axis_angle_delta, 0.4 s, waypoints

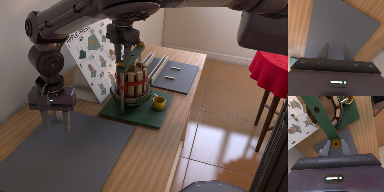R 491 62 244, 0 0 -100, -95 31 0, 29. L 533 375 164, 0 0 -100, 91 42 0, 42. Base. Camera 99 827 663, 31 -78 -55, -92 -40 5

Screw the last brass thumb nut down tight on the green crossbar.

right position: 0.0 0.0 0.0; rotation: 0.00 0.00 -1.00 49.4; gripper: 2.3
left position: 0.0 0.0 0.0; rotation: 0.99 0.12 0.10 0.1
base: 0.0 0.0 0.0
